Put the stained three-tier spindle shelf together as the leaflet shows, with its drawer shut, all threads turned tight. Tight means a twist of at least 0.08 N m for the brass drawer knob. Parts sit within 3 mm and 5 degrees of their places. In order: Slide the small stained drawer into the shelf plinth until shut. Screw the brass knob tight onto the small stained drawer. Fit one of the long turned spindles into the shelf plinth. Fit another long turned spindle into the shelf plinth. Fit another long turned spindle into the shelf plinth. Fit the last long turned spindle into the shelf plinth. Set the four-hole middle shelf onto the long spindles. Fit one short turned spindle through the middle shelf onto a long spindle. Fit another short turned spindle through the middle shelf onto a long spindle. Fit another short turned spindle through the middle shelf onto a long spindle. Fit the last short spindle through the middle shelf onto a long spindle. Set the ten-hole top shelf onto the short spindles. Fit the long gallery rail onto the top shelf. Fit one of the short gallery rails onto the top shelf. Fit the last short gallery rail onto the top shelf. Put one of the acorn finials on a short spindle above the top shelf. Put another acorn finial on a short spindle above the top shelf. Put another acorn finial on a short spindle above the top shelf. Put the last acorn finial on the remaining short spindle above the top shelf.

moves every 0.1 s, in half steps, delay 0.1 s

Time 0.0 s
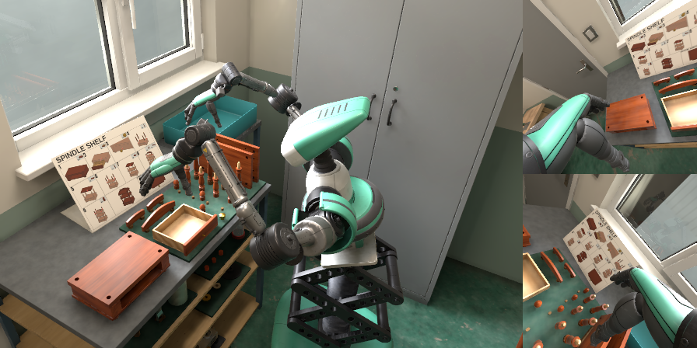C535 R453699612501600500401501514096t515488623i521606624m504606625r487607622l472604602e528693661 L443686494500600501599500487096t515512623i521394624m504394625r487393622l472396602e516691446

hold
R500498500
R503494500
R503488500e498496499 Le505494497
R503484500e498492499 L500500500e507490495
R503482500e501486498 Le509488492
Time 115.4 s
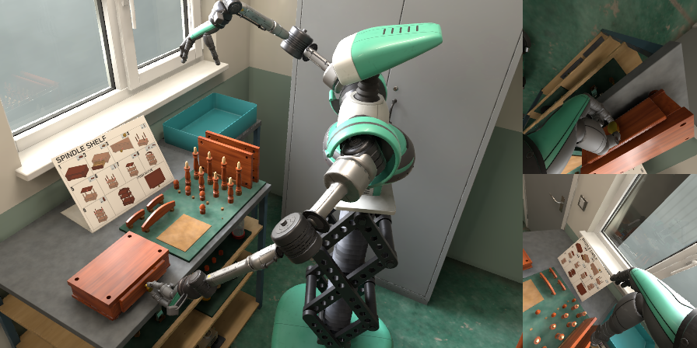C535 R454639612501600500401501514096t515488623i521606624m504606625r487607622l472604602e537633652 L426768476413507549494400503009t517470624i516436626m506455579r490460570l479461562e528683445

Lt496487497i503514496
Lt497486497i504515496
Lt498485497i505515496
Lt498484497
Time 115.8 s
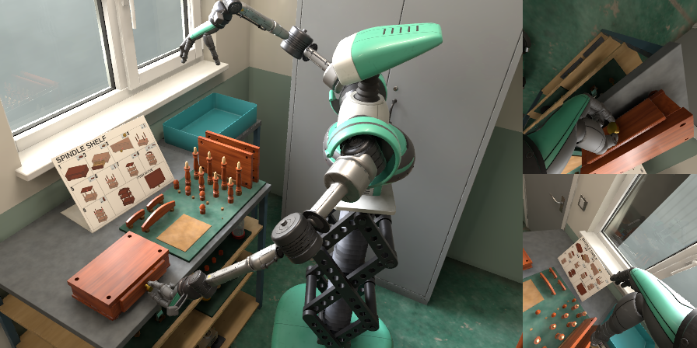C535 R453639612501600500401501513096t515488623i521606624m504606625r487607622l472604602e537633652 L426768476413507549494400503009t511469624i519437626m506455579r490460570l479461562e528683445

Lt500483497i502516495
Lt501483497i500516495
hold
Lt497499500i503500500
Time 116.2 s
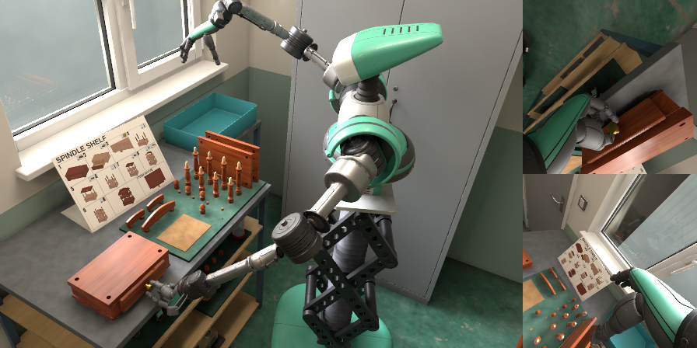C535 R454639612501600500401501513096t515488623i521606624m504606625r487607622l472604602e537633652 L426767476413507549494400503001t503465624i528442626m506455579r490460570l479461562e528683445

Lt496502500i504497500
Lt497503500i503496500
Lt502506500i498494500
Lt509508500i491493500
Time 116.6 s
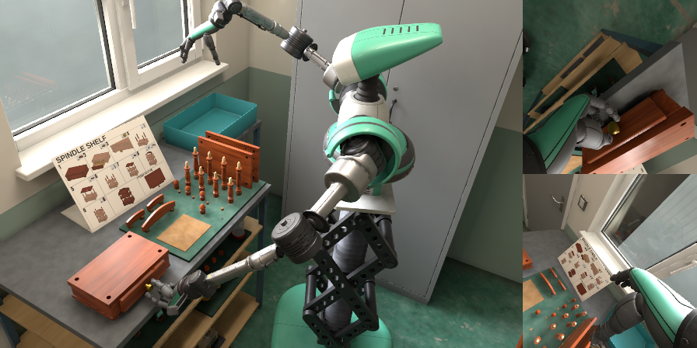C535 R454639612501600500401501514096t515488623i521606624m504606625r487607622l472604602e537633652 L426768476413507550494400503005t500467624i531439625m506455579r490460570l479461562e528683445

Lt515507500i486493500
Lt514503500i488497500
Lt508497499i493503499
Lt503490498i499511498
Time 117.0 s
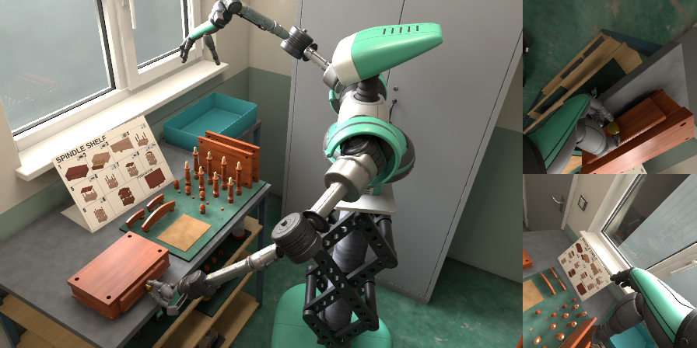C535 R454639612501600500401501514096t515488623i521606624m504606625r487607622l472604602e537633652 L426768476413507550494400503015t516474624i516432626m506455579r490460570l479461562e528683445

Lt501485497i502515497
Lt497487497i502515497
hold
Lt497487496i503514496
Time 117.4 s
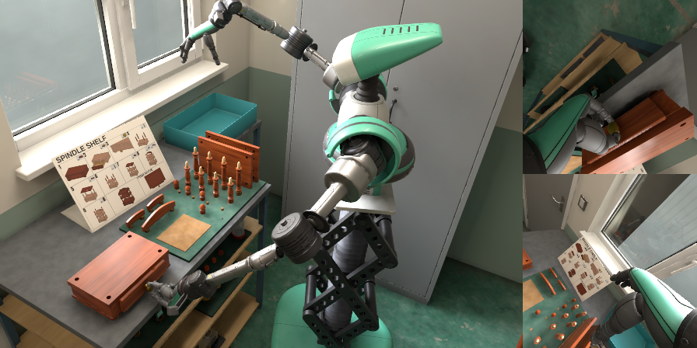C535 R454639612501600500401501514096t515488623i521606624m504606625r487607622l472604602e537633652 L426768476413507549494400503010t515470624i516436626m506455579r490460570l479461562e528683445

Lt497486496
Lt497485496i504515495
Lt497484497i504515496
Lt498483497i503516496
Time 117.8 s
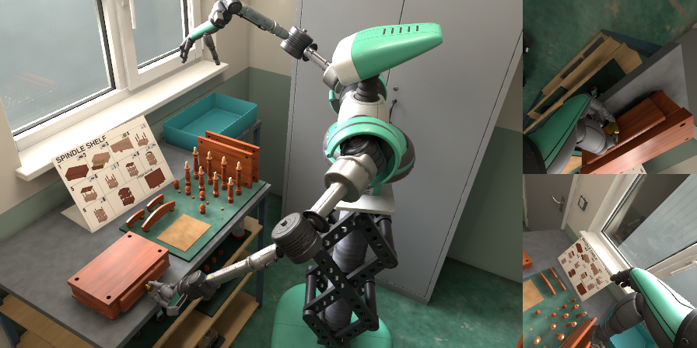C535 R453639612501600500401501514096t515488623i521606624m504606625r487607622l472604602e537633652 L426768476413507549494400503008t511469624i520437626m506455579r490460570l479461562e528683445

Lt500483497i501516496
hold
Lt497498500i503502500
Lt496500500i505499500
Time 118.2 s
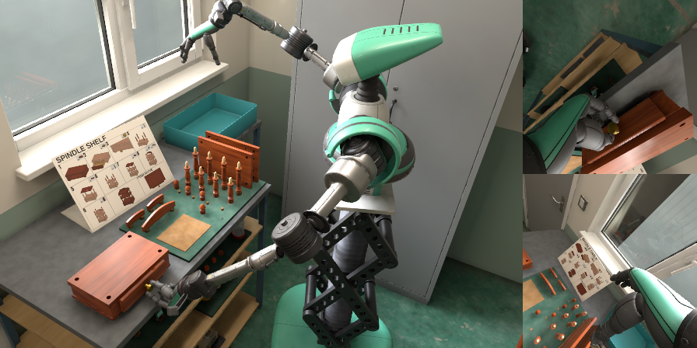C535 R454639612501600500401501513096t515488623i521606624m504606625r487607622l472604602e537633652 L426768476413507549494400503003t504466624i527442626m506455579r490460570l479461562e528683445

Lt496501500i505498500
Lt499504500i500496500
Lt506507500i493493500
Lt513508500i487492500
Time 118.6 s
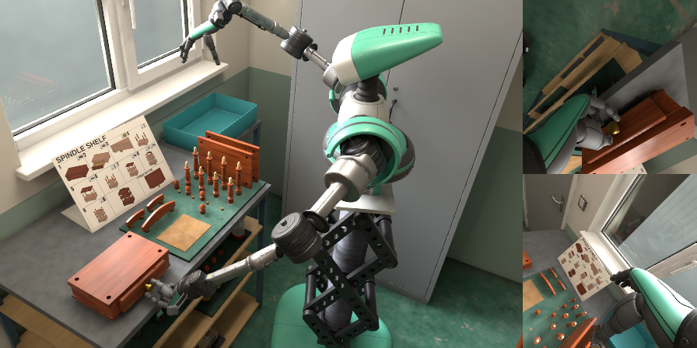C535 R453639612501600500401501514096t515488623i521606624m504606625r487607622l472604602e537633652 L426768476413507550494400503007t501469624i530439626m506455579r490460570l479461562e528683445

Lt515506500i486494500
Lt511500499i491500499
Lt505492498i497508498
Lt502486497i501515497
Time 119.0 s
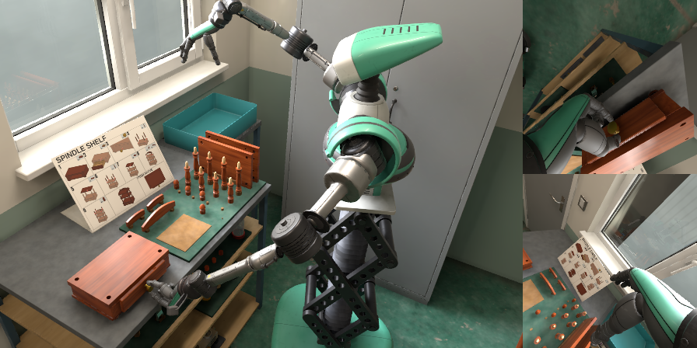C535 R454639612501600500401501514096t515488623i521606624m504606625r487607622l472604602e537633652 L426768476413507550494400503015t517473624i515433626m506455579r490460570l479461562e528683445

Lt501486497i502515497
Lt497488497
Lt496487497i503514496
Lt496487497i504514496
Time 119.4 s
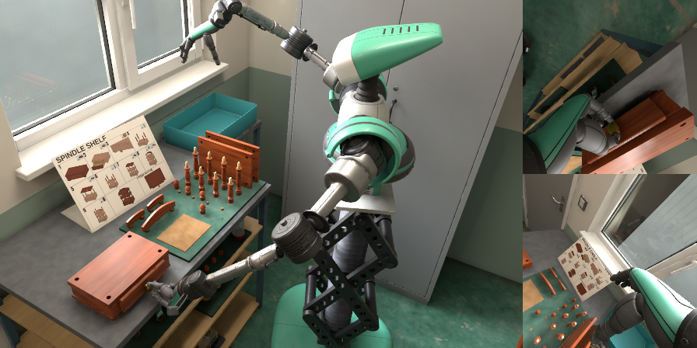C535 R454639612501600500401501514096t515488623i521606624m504606625r487607622l472604602e537633652 L426768476413507549494400503009t516470624i516436626m506455579r490460570l479461562e528683445

Lt497486497i504515495
Lt498485497i504515495
Lt499484497i503516495
Lt500483497
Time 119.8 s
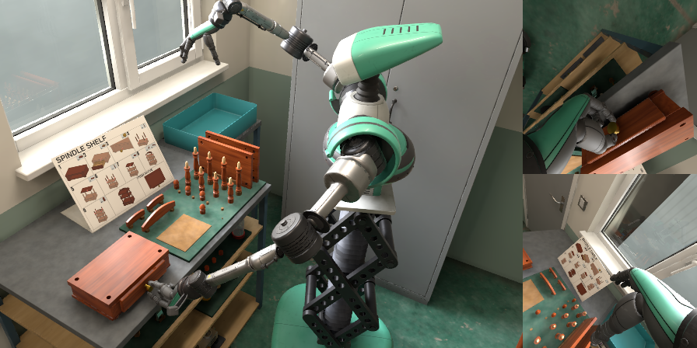C535 R454639612501600500401501513096t515488623i521606624m504606625r487607622l472604602e537633652 L426767476413507549494400503006t508468624i524439626m506455579r490460570l479461562e528683445

Lt501484497i499515496
Lt503484497i498515496
Lt496499500i504500500
Lt495502500i505497500
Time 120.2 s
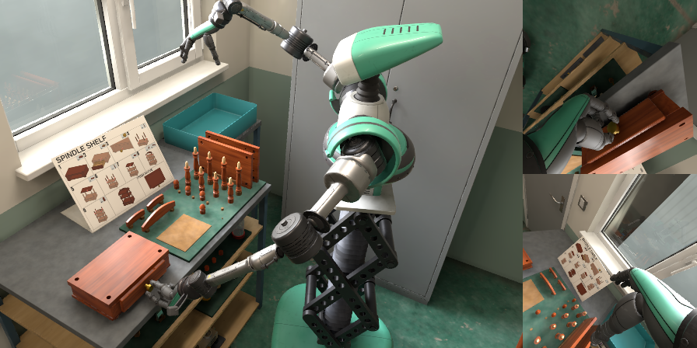C535 R454639612501600500401501513096t515488623i521606624m504606625r487607622l472604602e537633652 L426767476413507549494400503001t503465624i528443626m506455579r490460570l479461562e528683445

Lt497504500i502495500
L499500502t504506500i497493500
Lt511508500i489493500
Lt516507500i486494500
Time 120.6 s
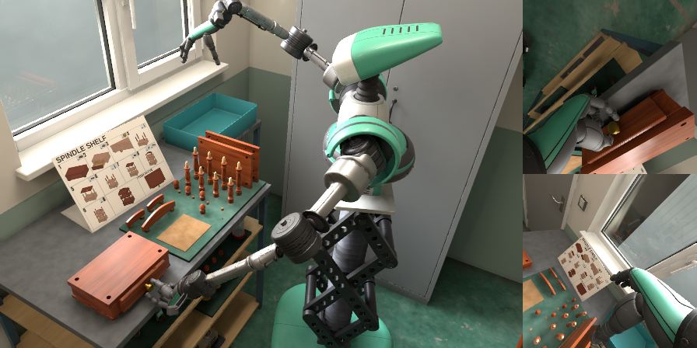C535 R453639612501600500401501514096t515488623i521606624m504606625r487607622l472604602e537633652 L426768476413507550494400503011t505471624i526435626m506455579r490460570l479461562e528683445

Lt513503500i489498500
Lt507496499i495505499
Lt502488498i499512498
Lt500485497i501515497
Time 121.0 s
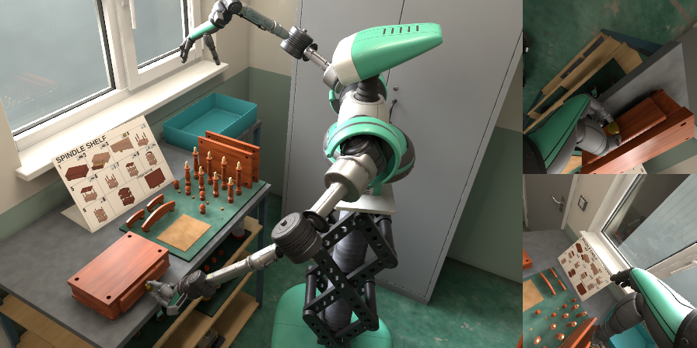C535 R454639612501600500401501514096t515488623i521606624m504606625r487607622l472604602e537633652 L426768476413507550494400503012t517472624i516435626m506455579r490460570l479461562e528683445

Lt497487497i502514497
Li503514496
Lt497487496
Lt497486496i504514495
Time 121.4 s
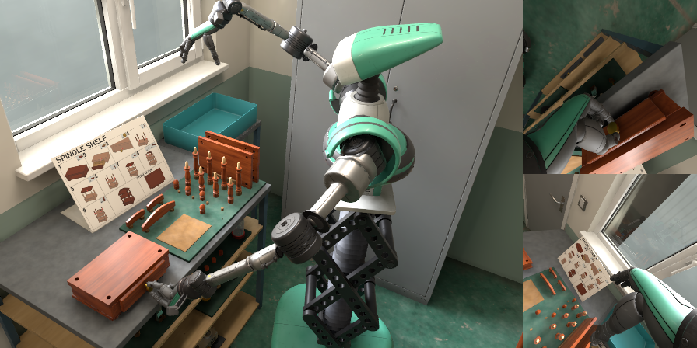C535 R453639612501600500401501514096t515488623i521606624m504606625r487607622l472604602e537633652 L426768476413507549494400503010t515470624i516437626m506455579r490460570l479461562e528683445

Lt496485496i504515495
Lt497484497i504515496
Lt499483497i503516496
Lt500483497
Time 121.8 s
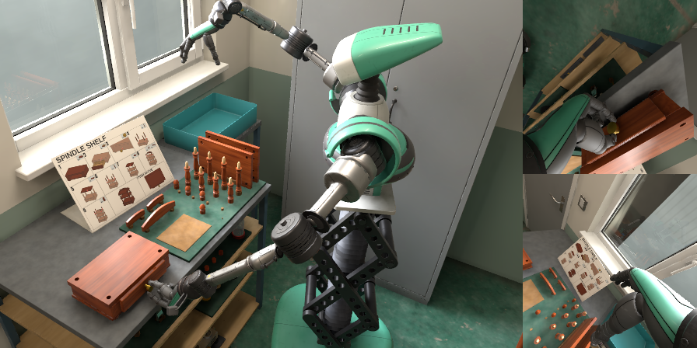C535 R453639612501600500401501514096t515488623i521606624m504606625r487607622l472604602e537633652 L426768476413507549494400503007t508468624i523439626m506455579r490460570l479461562e528683445

Li499515495
Lt497498500i503501500
Lt495501500i504498500
Lt496502500
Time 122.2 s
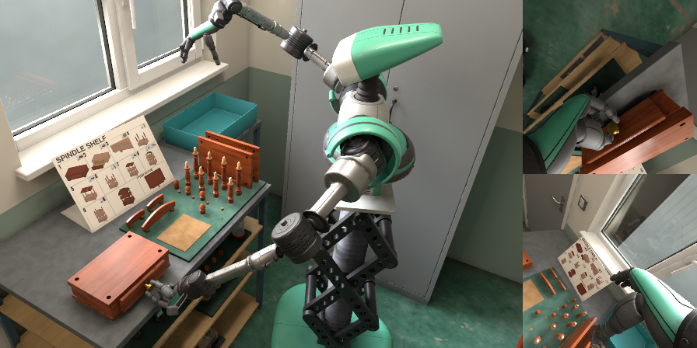C535 R454639612501600500401501514096t515488623i521606624m504606625r487607622l472604602e537633652 L426768476413507549494400503003t502466624i529442626m506455579r490460570l479461562e528683445

Lt500505500i499495500
Lt508507500i492493500
Lt515508500i487492500
Lt515505500i487495500
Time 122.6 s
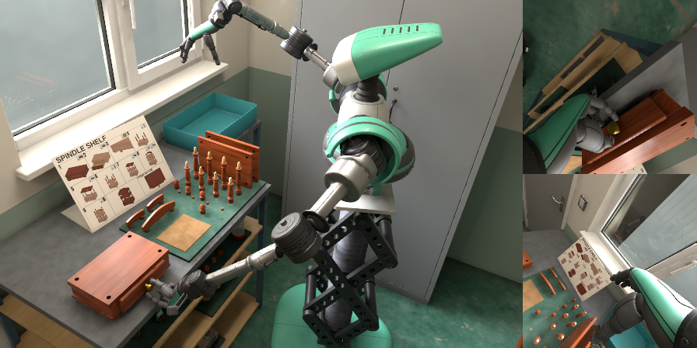C535 R454639612501600500401501514096t515488623i521606624m504606625r487607622l472604602e537633652 L426768476413507550494400503012t505471624i525435626m506455579r490460570l479461562e528683445

Lt509499499i492502499
Lt504491498i498510498
Lt501485497i501515497
Lt497487497i502515497
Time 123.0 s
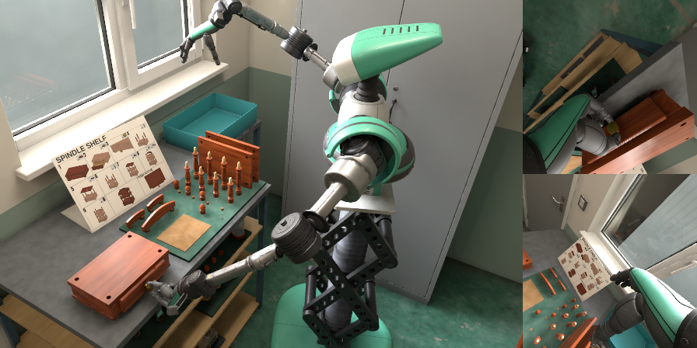C535 R453639612501600500401501514096t515488623i521606624m504606625r487607622l472604602e537633652 L426768476413507550494400503010t517470624i515436625m506455579r490460570l479461562e528683445

hold
Lt497487497i503514496
Lt497486497i504514496
Li505514495
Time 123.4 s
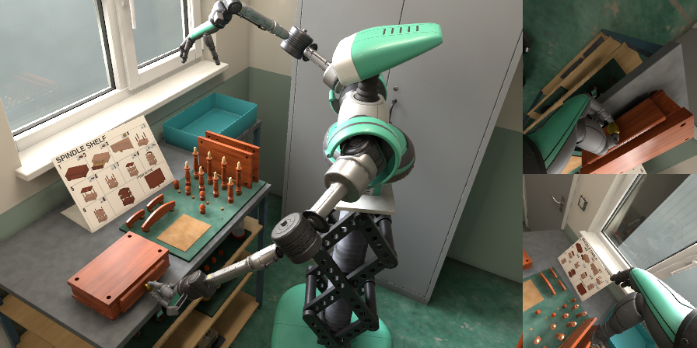C535 R453639612501600500401501513096t515488623i521606624m504606625r487607622l472604602e537633652 L426768476413507549494400503010t514470624i516437626m506455579r490460570l479461562e528683445

Lt497484496i504515495
Lt499484497i503515496
Lt500483497i501516496
hold
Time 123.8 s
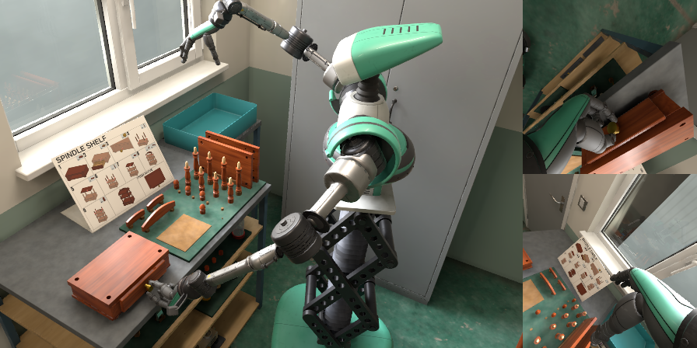C535 R454639612501600500401501513096t515488623i521606624m504606625r487607622l472604602e537633652 L426768476413507549494400503005t506467624i526440626m506455579r490460570l479461562e528683445

Lt497497500i503502500
Lt496500500i504499500
Lt495501500i504498500
Lt498503500i501496500
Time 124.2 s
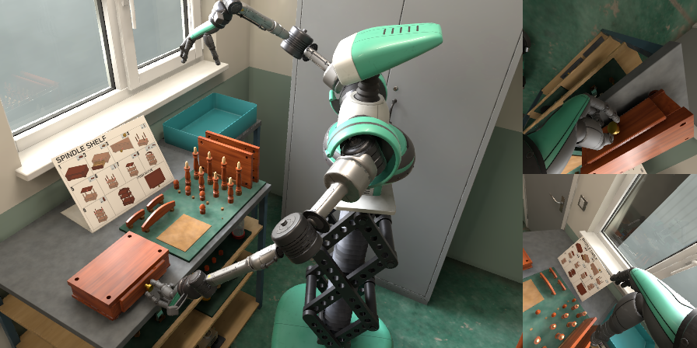C535 R454639612501600500401501514096t515488623i521606624m504606625r487607622l472604602e537633652 L426768476413507550494400503003t501466624i530441626m506455579r490460570l479461562e528683445

Lt505506500i495493500
Lt512508500i488492500
Lt515506500i485495500
Lt512502499i490500499
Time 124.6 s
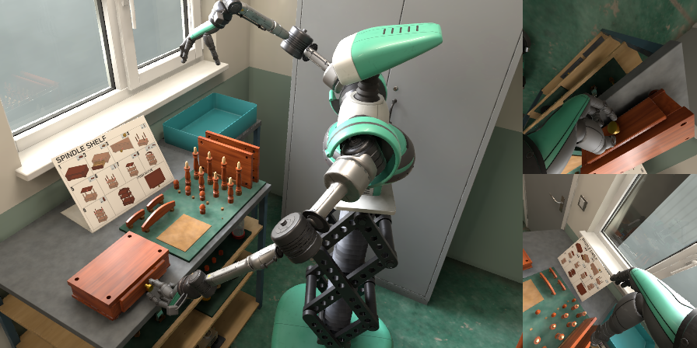C535 R454639612501600500401501514096t515488623i521606624m504606625r487607622l472604602e537633652 L426768476413507550494400503015t511474625i520432626m506455579r490460570l479461562e528683445

Lt506494498i496507498
Lt502487497i501513497
Lt501485497i502515497
Lt497487498
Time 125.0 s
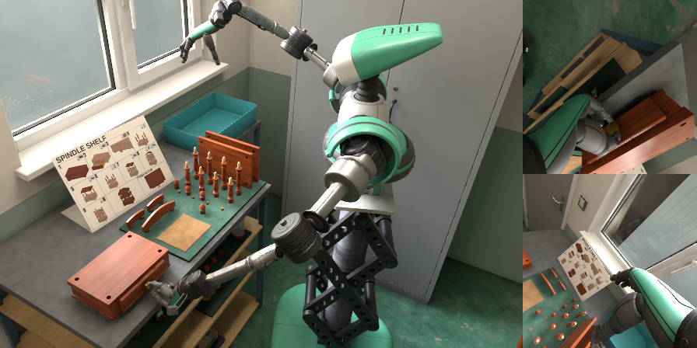C535 R453639612501600500401501514096t515488623i521606624m504606625r487607622l472604602e537633652 L426768476413507549494400503010t517470624i516436626m506455579r490460570l479461562e528683445

hold
Lt496487497i503514496
Lt496486496i504515495
Lt497485496i505515495
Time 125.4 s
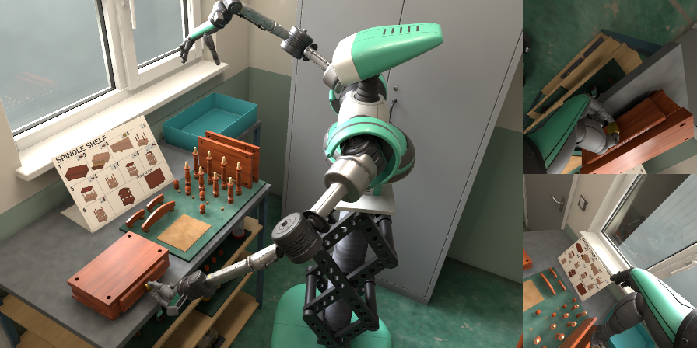C535 R454639612501600500401501513096t515488623i521606624m504606625r487607622l472604602e537633652 L426768476413507549494400503009t514470624i517436626m506455579r490460570l479461562e528683445

Lt498484496i504516495
Lt499483497i502516496
Li500515496
Lt502484498i498515496
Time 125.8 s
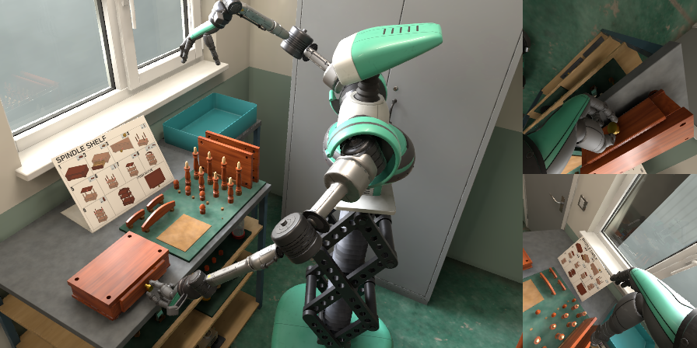C535 R454639612501600500401501514096t515488623i521606624m504606625r487607622l472604602e537633652 L426768476413507549494400503004t505466624i526441626m506455579r490460570l479461562e528683445

Lt496498500i503501500
Lt495501500i505498500
Lt497503500i504496500
Lt502506500i498494500
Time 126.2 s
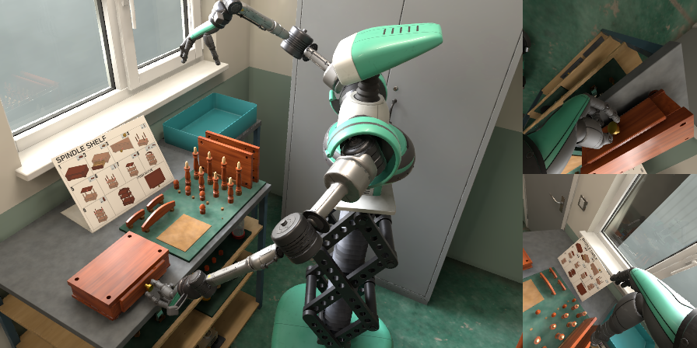C535 R454639612501600500401501514096t515488623i521606624m504606625r487607622l472604602e537633652 L426768476413507550494400503004t499466624i531440626m506455579r490460570l479461562e528683445

Lt510508500i491492500
Lt515507500i485493500
Lt514503500i488497500
Lt508497499i493504499
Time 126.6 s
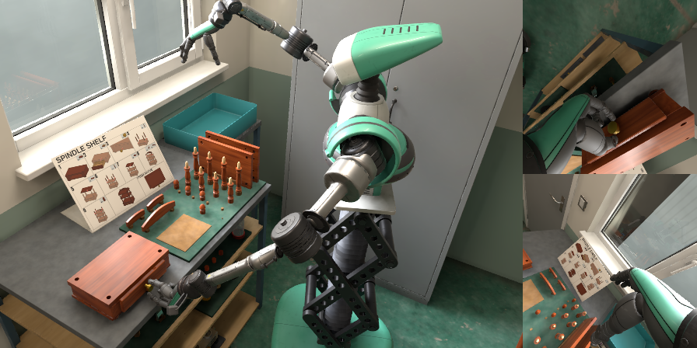C535 R454639612501600500401501514096t515488623i521606624m504606625r487607622l472604602e537633652 L426768476413507550494400503016t514474625i517432626m506455579r490460570l479461562e528683445

Lt503490498i499511498
Lt501485497i501515497
Lt497487497i502514497
hold
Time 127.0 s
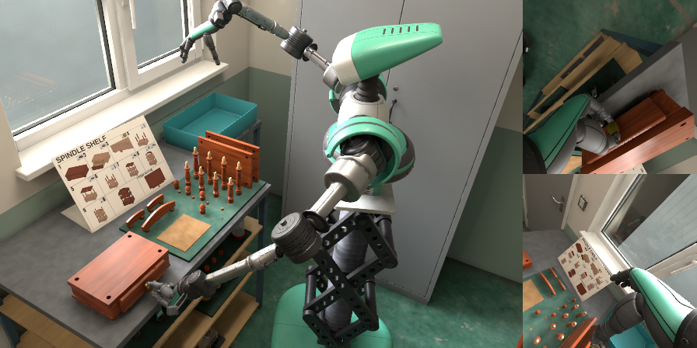C535 R453639612501600500401501514096t515488623i521606624m504606625r487607622l472604602e537633652 L426768476413507549494400503010t517470624i515436626m506455579r490460570l479461562e528683445

Lt497487497i504514496
Lt497486496
Lt497485496i504515495
Lt498484496i504515495
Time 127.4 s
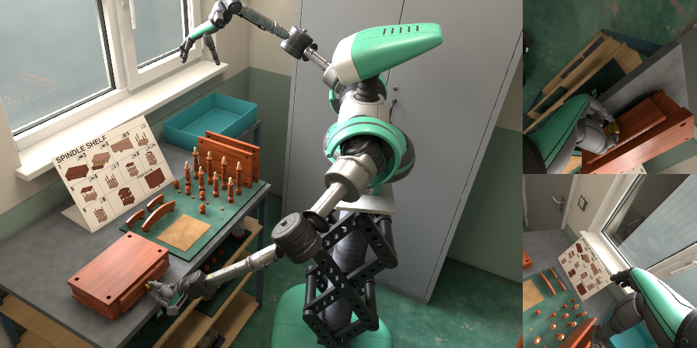C535 R453639612501600500401501514096t515488623i521606624m504606625r487607622l472604602e537633652 L426768476413507549494400503009t511470624i520437626m506455579r490460570l479461562e528683445

Lt499483497i503516495
Lt500483497
Li498515496
Lt497498500i503502500
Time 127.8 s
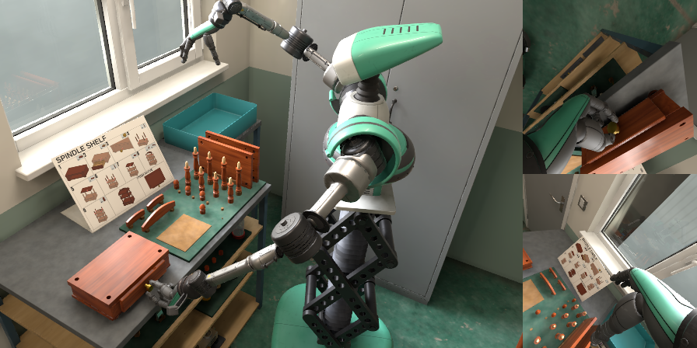C535 R454639612501600500401501513096t515488623i521606624m504606625r487607622l472604602e537633652 L426767476413507549494400503003t504466624i527441626m506455579r490460570l479461562e528683445

Lt495500500i504499500
Lt495501500i504498500
Lt499504500i500496500
Lt507507500i494493500
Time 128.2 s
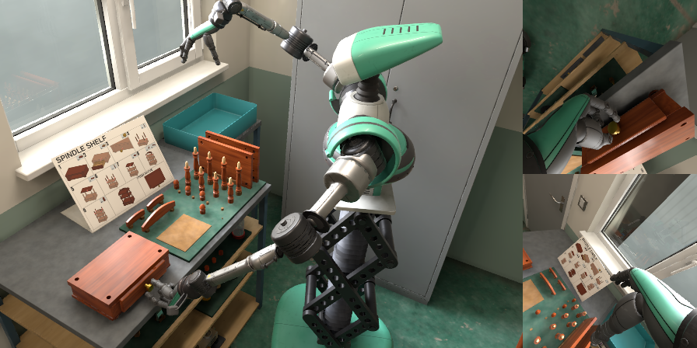C535 R453639612501600500401501514096t515488623i521606624m504606625r487607622l472604602e537633652 L426768476413507550494400503005t499467624i531439626m506455579r490460570l479461562e528683445

Lt514508500i488492500
Lt515506500i486495500
Lt510500499i491501499
Lt505492498i497508498
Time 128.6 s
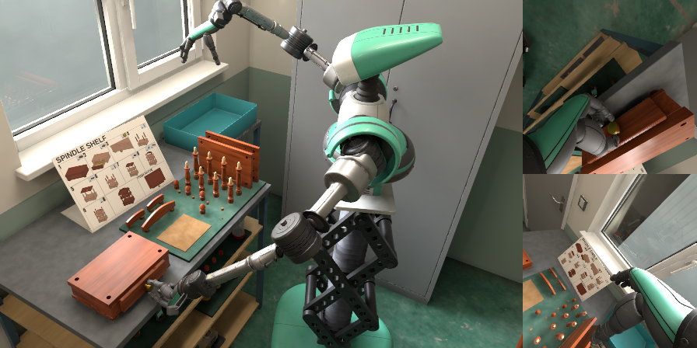C535 R454639612501600500401501514096t515488623i521606624m504606625r487607622l472604602e537633652 L426768476413507550494400503016t515475625i517432626m506455579r490460570l479461562e528683445

Lt502486497i501514497
Lt501486497i502515497
Lt497487497
Li503514496
